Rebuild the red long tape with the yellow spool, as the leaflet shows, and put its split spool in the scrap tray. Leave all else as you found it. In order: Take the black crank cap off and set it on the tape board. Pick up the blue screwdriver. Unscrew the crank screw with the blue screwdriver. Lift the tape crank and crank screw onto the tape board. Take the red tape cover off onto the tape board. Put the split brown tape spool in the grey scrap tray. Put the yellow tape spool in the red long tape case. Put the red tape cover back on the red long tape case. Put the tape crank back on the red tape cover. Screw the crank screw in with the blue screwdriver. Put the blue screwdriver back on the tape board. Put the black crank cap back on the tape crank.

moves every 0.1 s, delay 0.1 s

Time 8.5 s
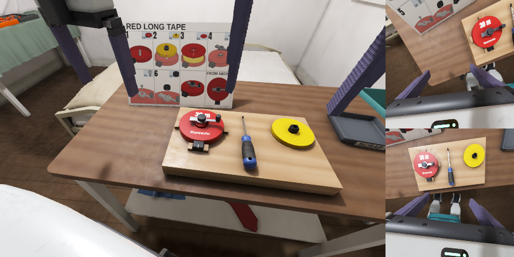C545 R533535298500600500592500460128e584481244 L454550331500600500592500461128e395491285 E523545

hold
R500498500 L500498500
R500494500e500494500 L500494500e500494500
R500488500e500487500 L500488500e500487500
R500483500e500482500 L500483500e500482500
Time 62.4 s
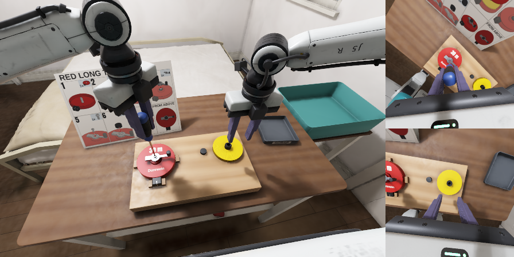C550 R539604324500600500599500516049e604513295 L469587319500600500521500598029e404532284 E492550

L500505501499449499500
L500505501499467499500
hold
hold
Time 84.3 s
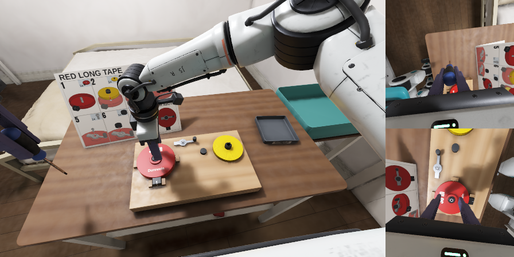C550 R471618320500600501516501401056e537519304 L408580299500600500481500598029e369532238 E492550

R497503497
hold
R500500500
hold
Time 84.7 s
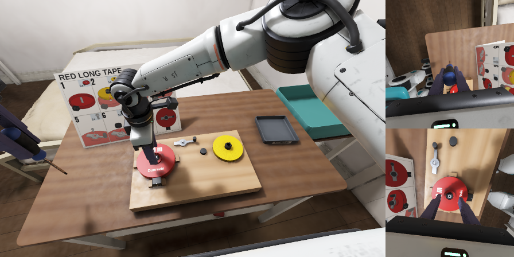C550 R469619318500600501516501401056e536519304 L408580299500600500481500598029e369532237 E492550

hold
R500503500
R500508500
R500513501499500499500
R500516501
R500515500
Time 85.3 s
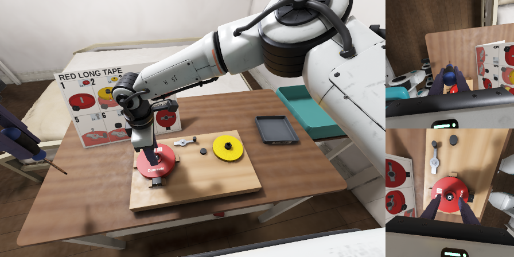C550 R469624319501600500516499401056e535523304 L408581299500600500481500598029e369532237 E492550

R500511500
R500506500
R500503500
hold
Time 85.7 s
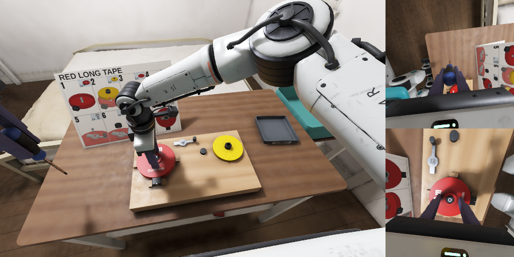C550 R469627319500600500516500401056e534525304 L408580299500600500481500598029e369532237 E492550

R500501500
hold
hold
R500500499500500500460
R500500499500500500460
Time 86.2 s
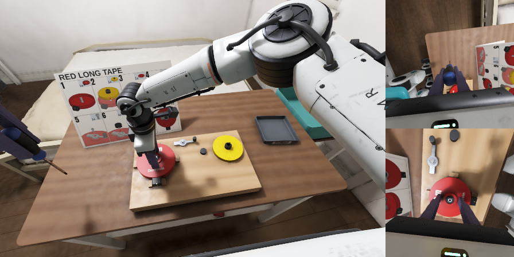C550 R469627319500600500516500401056e534525304 L408580299500600500481500598029e369532237 E492550

R500499500500500500460
hold
R500500500500500500460
R500500500500500500490
R500500500500500500490
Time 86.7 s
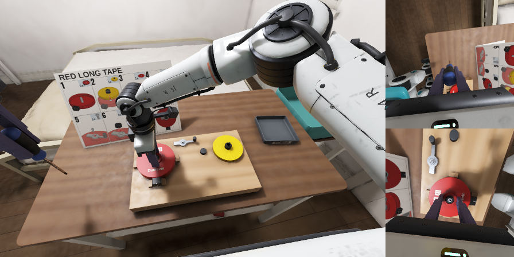C550 R469627319500600500516500401043e534525304 L408580299500600500481500598029e369532237 E492550

R500497500500500500490
R500493500
R500486500
R501481500
R507481497
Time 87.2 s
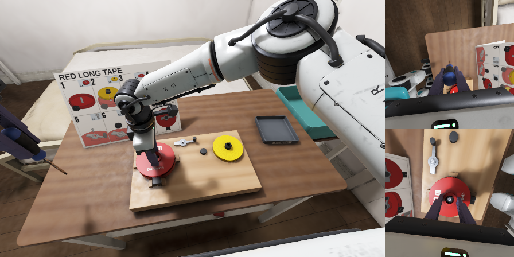C550 R469623319500600500516500401043e535522304 L408581299500600500481500598029e369532237 E492550

R516485492
R527490487
R536495483
R542499480e533480501
